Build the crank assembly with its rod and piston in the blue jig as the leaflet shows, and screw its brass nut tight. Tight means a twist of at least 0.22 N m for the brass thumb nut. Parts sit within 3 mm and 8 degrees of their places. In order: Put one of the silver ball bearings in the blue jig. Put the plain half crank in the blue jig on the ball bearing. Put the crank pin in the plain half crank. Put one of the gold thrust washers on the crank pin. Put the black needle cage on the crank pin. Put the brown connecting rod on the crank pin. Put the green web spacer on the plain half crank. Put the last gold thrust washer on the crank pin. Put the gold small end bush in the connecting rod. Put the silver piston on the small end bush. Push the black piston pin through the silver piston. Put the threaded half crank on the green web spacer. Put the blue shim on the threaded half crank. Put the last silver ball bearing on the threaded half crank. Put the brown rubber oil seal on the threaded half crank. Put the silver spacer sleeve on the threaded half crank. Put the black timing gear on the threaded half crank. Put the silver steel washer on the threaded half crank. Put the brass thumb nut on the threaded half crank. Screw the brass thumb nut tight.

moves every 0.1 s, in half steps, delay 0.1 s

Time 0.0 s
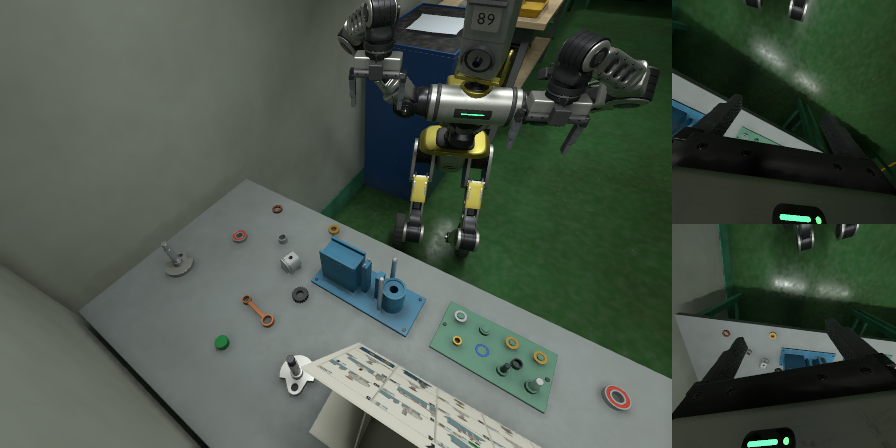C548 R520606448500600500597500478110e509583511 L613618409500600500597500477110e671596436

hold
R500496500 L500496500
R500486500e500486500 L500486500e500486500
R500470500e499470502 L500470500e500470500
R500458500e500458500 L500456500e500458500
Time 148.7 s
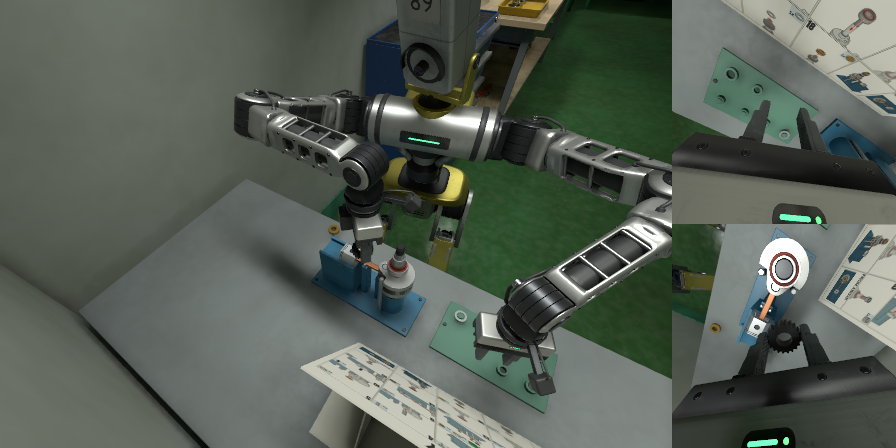C548 R509630348500600500515500401044e454581397 L566661302500600500403500523038e628592338

R565452491498494499500
R548470493498496499500
R528488495500498500500
R511496497
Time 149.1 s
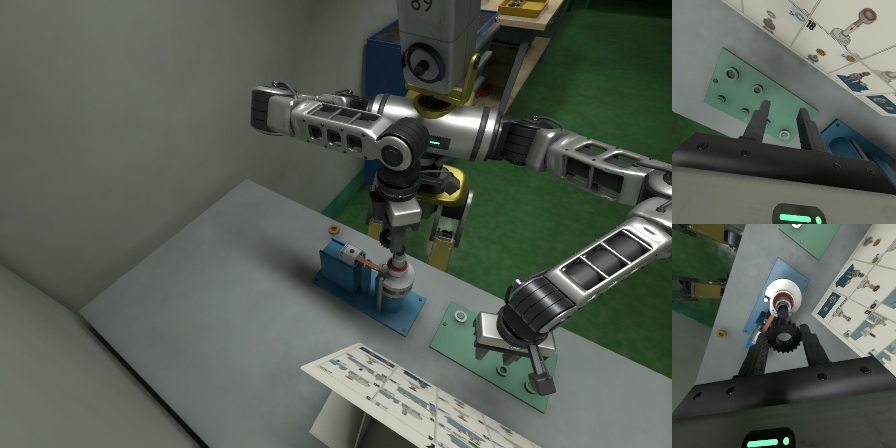C548 R521622346500600500518500402044e465576392 L566661302500600500403500523038e628592338

hold
hold
hold
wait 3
R511504502
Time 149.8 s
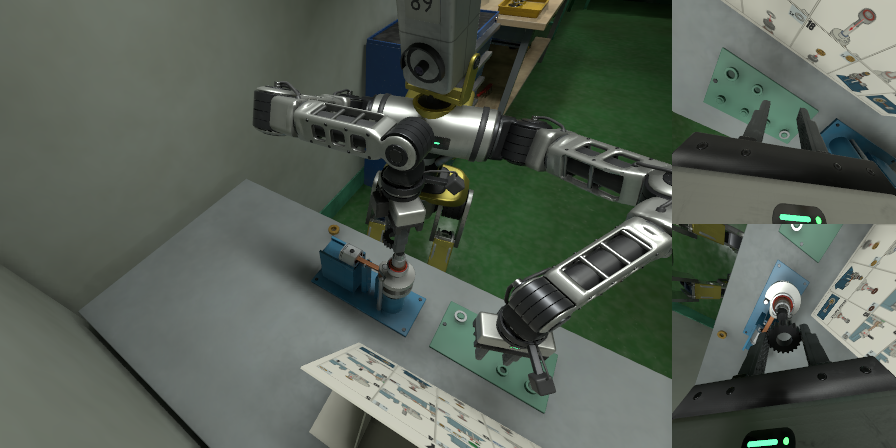C548 R522622346500600500518500402044e466576391 L566661302500600500403500523038e628592338

R521510503
R523520504
R515528502
R506534501
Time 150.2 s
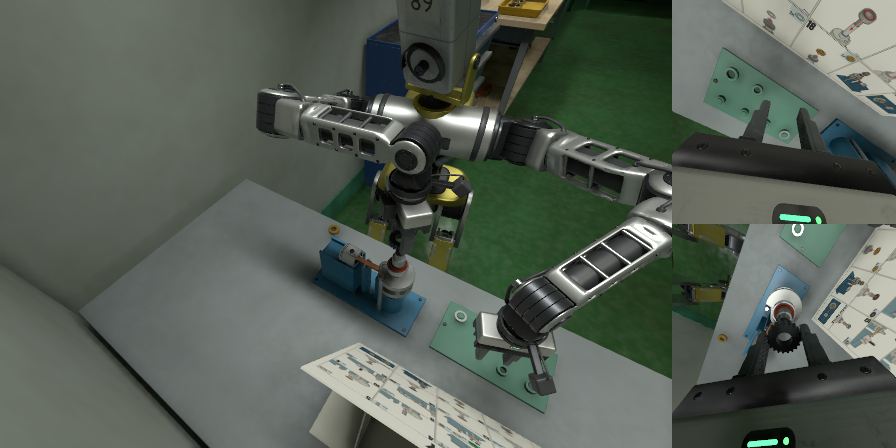C548 R525625347500600500518500402044e468576390 L567661302500600500403500523038e628592338

R502536501
R500534500
R500534500
R500528500
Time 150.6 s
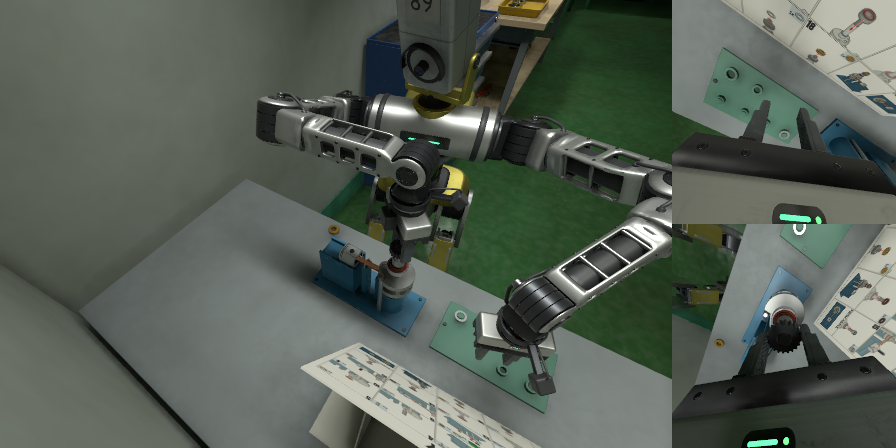C548 R526632347500600500518500402044e467579388 L566661302500600500403500523038e628592338

R500522500
R500512500
hold
hold
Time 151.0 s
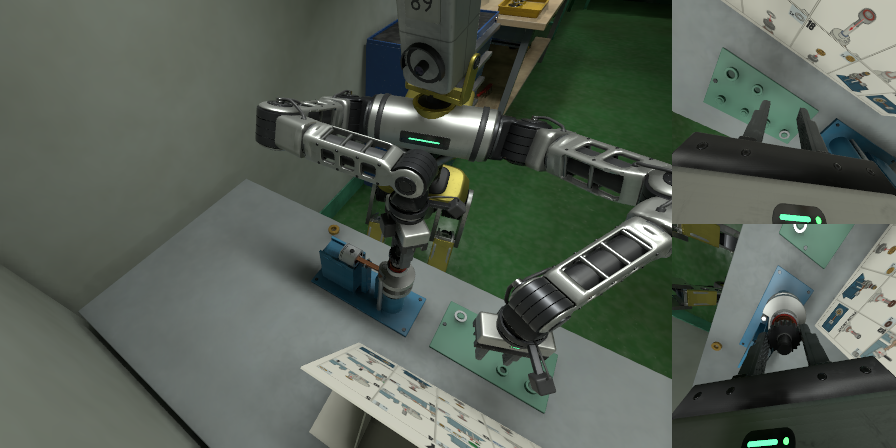C548 R526636347500600500518500402044e467582388 L566661302500600500403500523038e628592338

R500502500500500500515
R500502500500500500509
hold
hold
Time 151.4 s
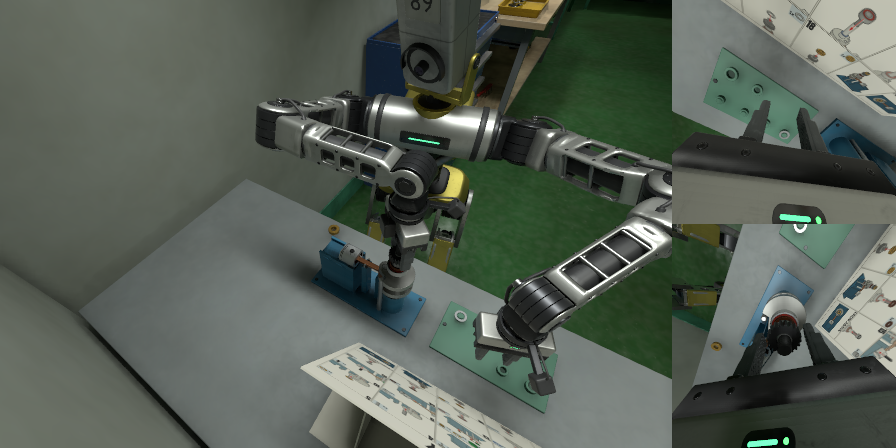C548 R526636347500600500518500402053e467582388 L566661302500600500403500523038e628592338

R500490500 L500502507500500500507
R500476500 L499510518
R500454500e508474509 L500520537
R499434502 L502532561
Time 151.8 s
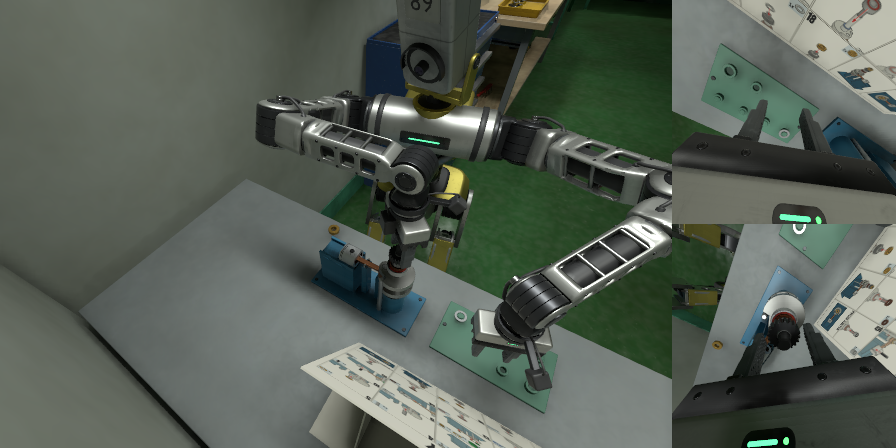C548 R526633347500600500518500402053e467581388 L566662305500600500403500523045e628592338

R496434507500498500500 L501540579
R489454519503494499500 L500544588
R477484533506488497500 L500546588
R468512548507480495500 L500544585
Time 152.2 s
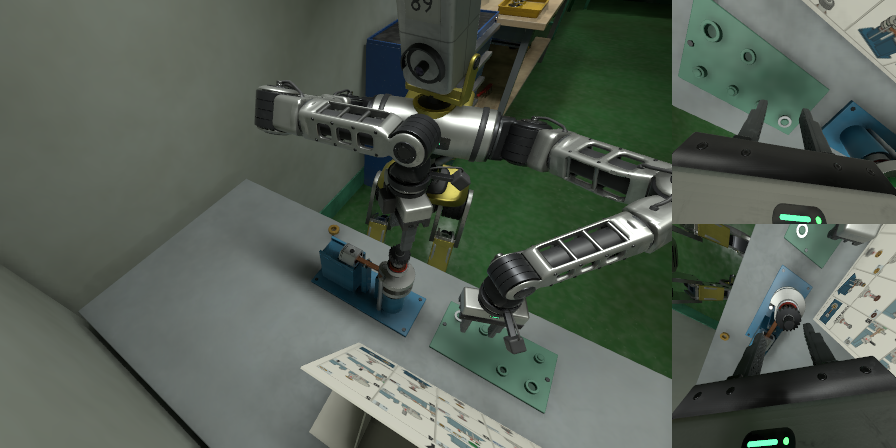C548 R524621349500600501521501402053e467575391 L567671322500600500403500523045e633594339

R459534564508474493500 L499536571
R453546574508472491500 L500526548
R449554581509470492500 L498514527e497498498
R448556583510468490500
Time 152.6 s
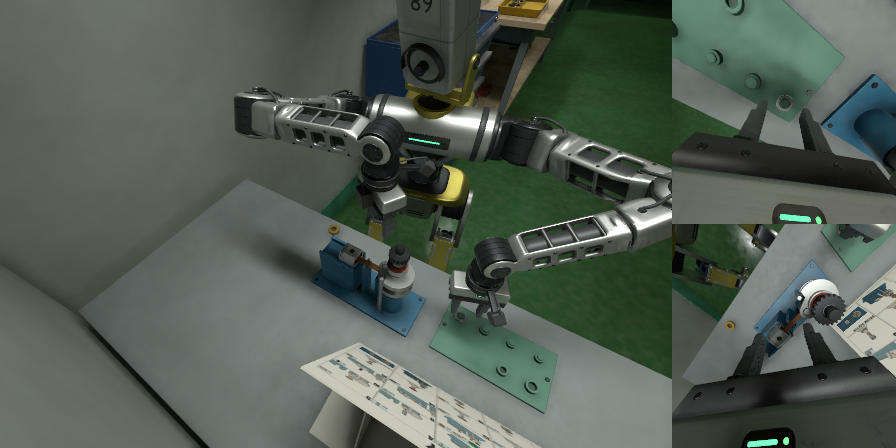C548 R515629363505600507540504408053e454581397 L567678335500600500403500523045e634596339

R449558581510468490500e433546556
R450562580510470490500e439546562
R452566576509470489500
R452570572507472488500
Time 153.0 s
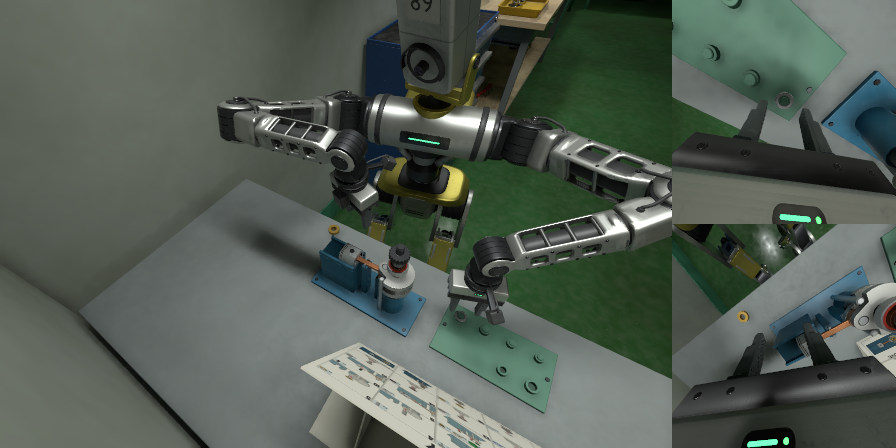C548 R504642381510598516560506420053e440591410 L566678335500600500403500523045e633596339

R452572572506474490500 L500500500
R454572573506474490500
R455570571507472488500
R455570571509472489500
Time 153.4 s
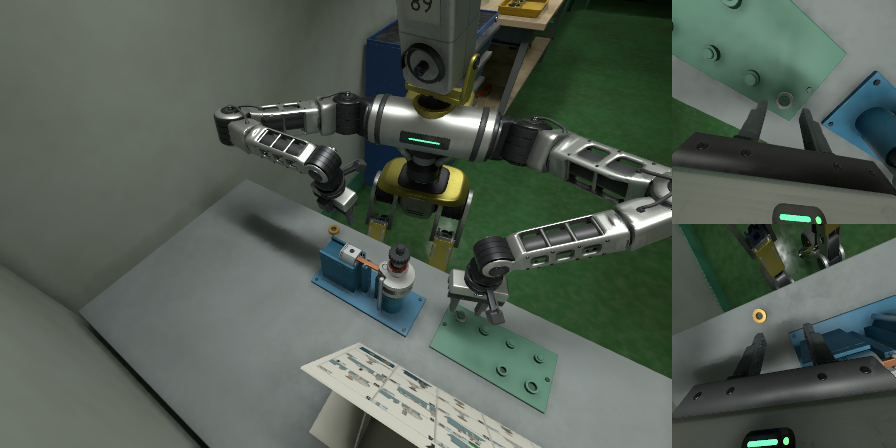C548 R494657396515596522575503434053e430603426 L566678335500600500403500523045e633596339

R460572562505476491500
R470574548504482493500e493526556
R481568529502490497500e500518528
R491552511501496498500
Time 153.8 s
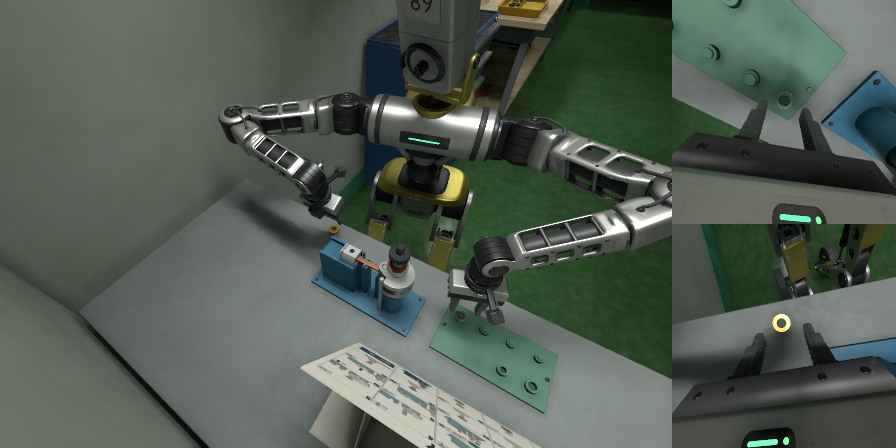C548 R487673408518594529585500447053e426611442 L566678335500600500403500523045e633596339

R498532503
R500514500
hold
hold
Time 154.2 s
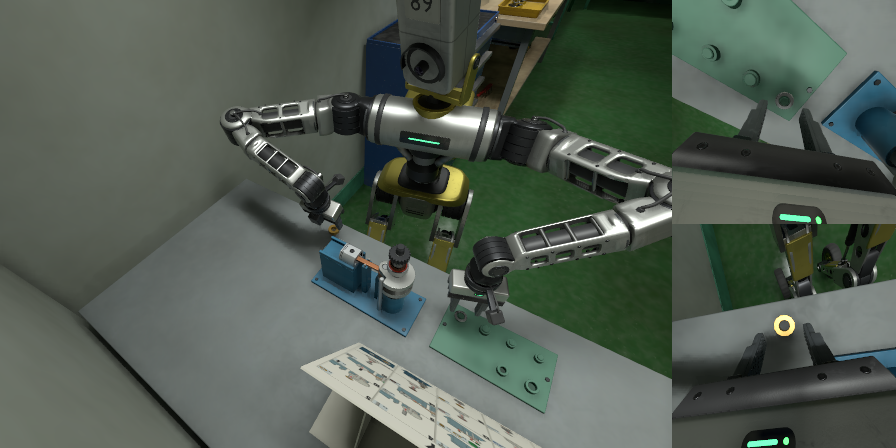C548 R486679409518594529585500448053e426613443 L566678335500600500403500523045e633596339

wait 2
L500508500
L500518500
L498530499
L498536499
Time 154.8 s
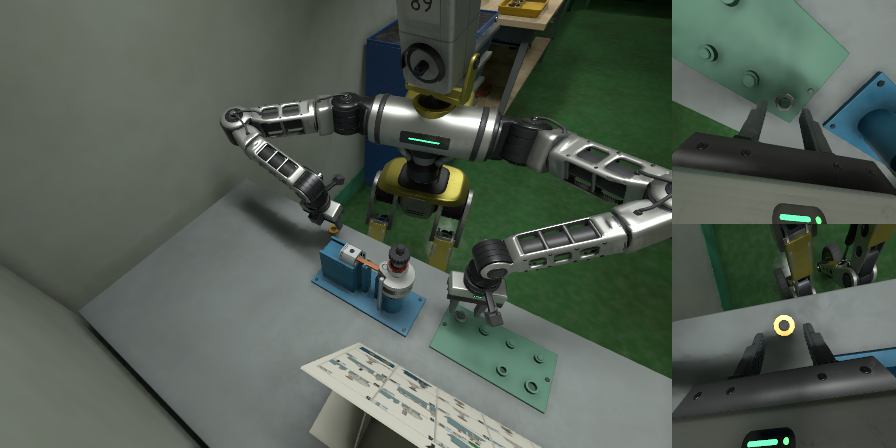C548 R486679409518594529585500448053e426613443 L566681335500600500403500523045e633597339

L500532500
L500520500
L500508500
L500502500
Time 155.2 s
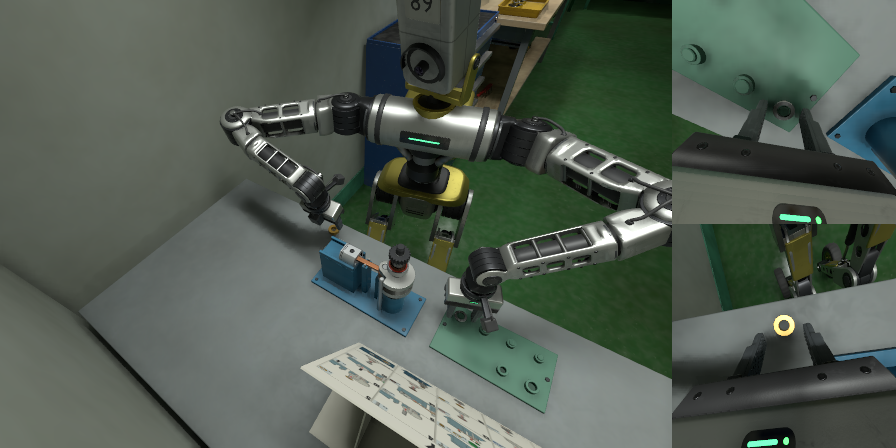C548 R486679409518594529585500448053e426613443 L566686335500600500403500523045e631600337

hold
L500500500500500500460
L500500500500500500460
L500500500500500500471
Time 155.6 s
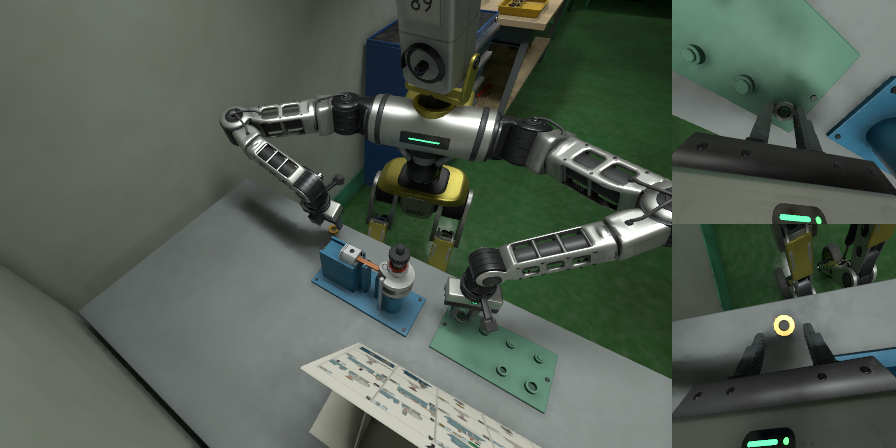C548 R486679409518594529585500448053e426613443 L566686335500600500403500523028e631600337

hold
L500492500
L500476500
L496454502
L488434505500502500500
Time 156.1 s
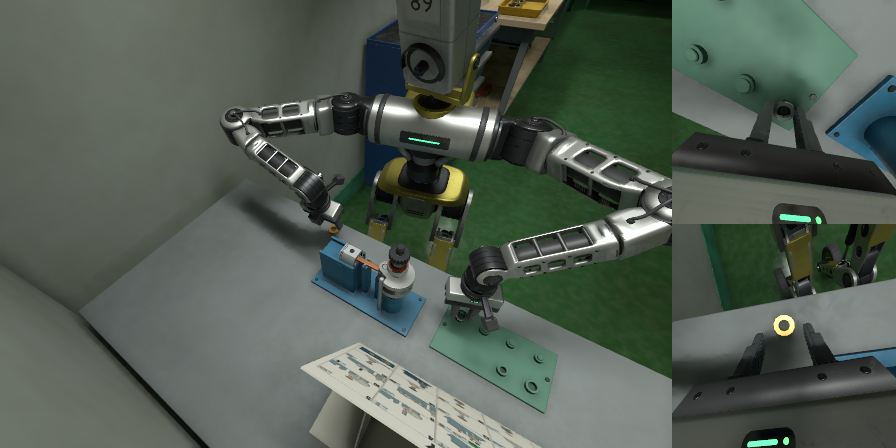C548 R486679409518594529585500448053e426613443 L566684335500600500403500523028e632599338

L474418508e490458506
L460410514500504500500e476450502
L453406517e467450502
L451404518502504501500e463450504
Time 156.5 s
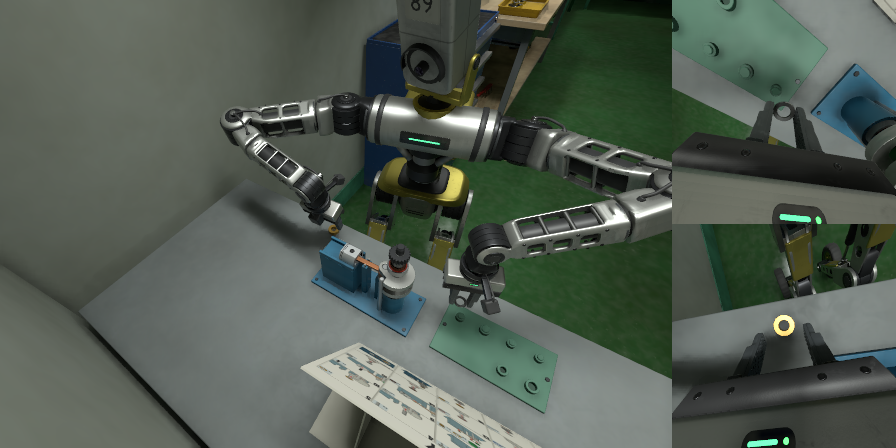C548 R486679409518594529585500448053e426613443 L561668337500600500403500524028e630591339

L451404518502504501500e462454506
L451404518500504500500
L451404518500504500500
L451404518
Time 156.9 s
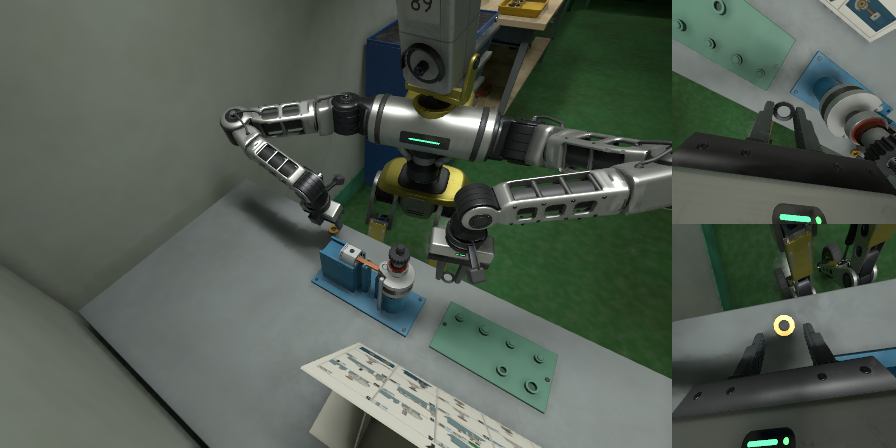C548 R486679409518594529585500448053e426614443 L551647341500600500404500527028e622581340

L447410520500504500500
L443422523500504500500
L438440524500504500500
L433458524500506500500
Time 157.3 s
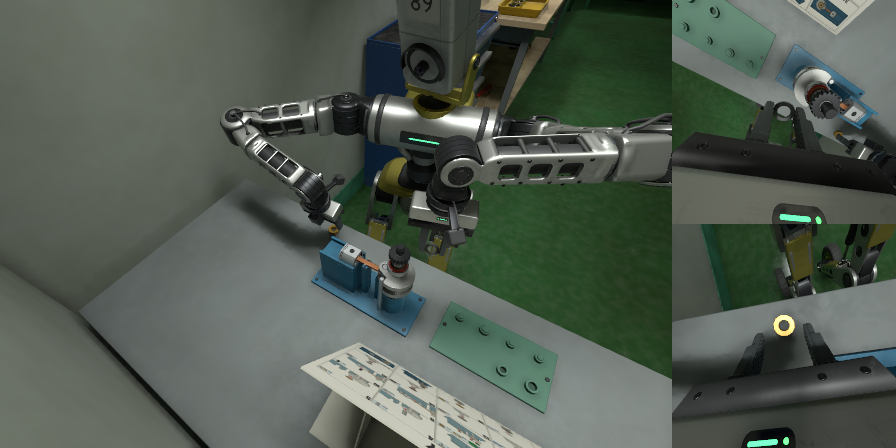C548 R486679409518594529585500448053e426613443 L539628346500600500405500530028e611572342

L441478522
L460496514500504500500
L481504505
L495504501
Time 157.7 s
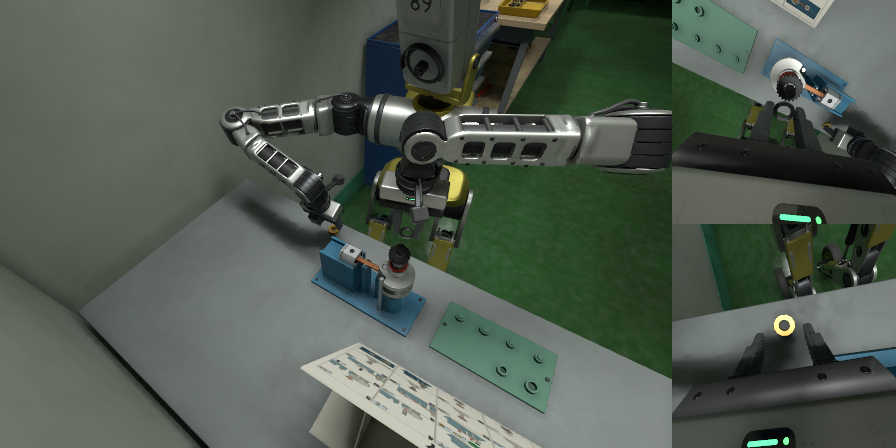C548 R486679409518594529585500448053e426613443 L527622350501600500406501533028e599569344

hold
hold
hold
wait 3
R500484500 L497504489e499498502
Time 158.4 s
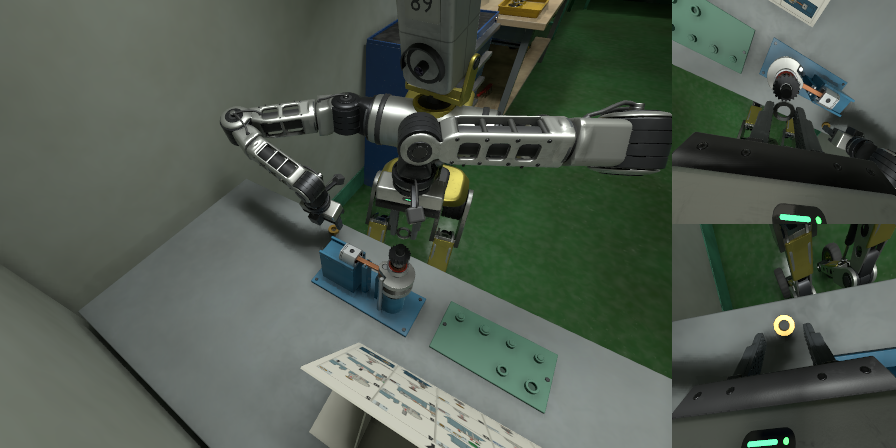C548 R486679409518594529585500448053e426613443 L527622350500600500406500533028e599569344

R500468500 L493508480
R500462500500504500500 L493516480
R500466500500510500500 L496524486
R499482502502516501500 L498524492
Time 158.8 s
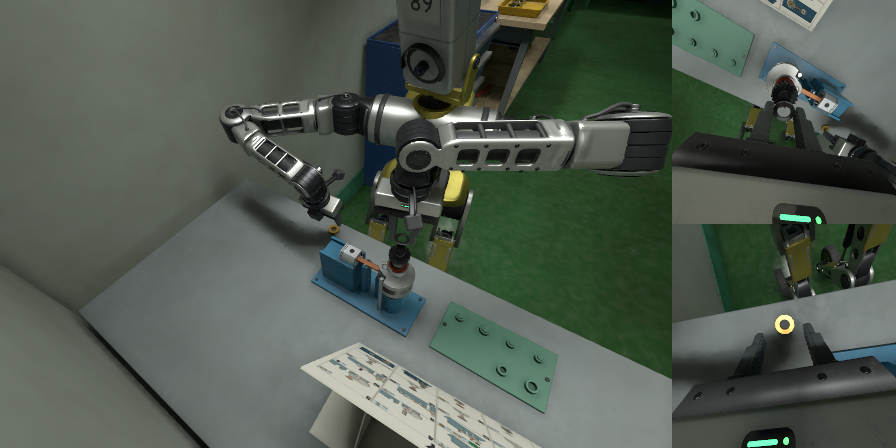C548 R486673409518594529585500447053e426612444 L526624347500600500406500533028e598570344

R499502502500520500500 L499520497
R499532502500516500500 L500520500
R501556503 L500522500
R507568508 L500522500
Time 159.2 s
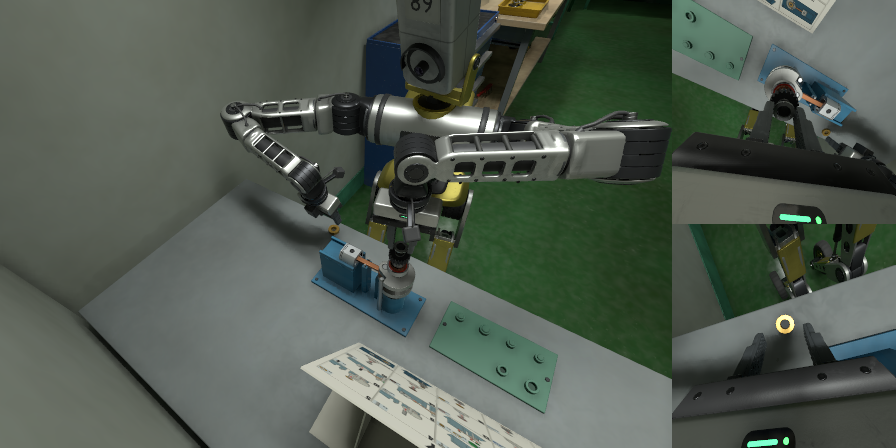C548 R486674409521594526578500437053e426612448 L525629346500600500406500533028e597572343

R513568514 L500520500
R511552513
R507532508 L500504500
R504514505
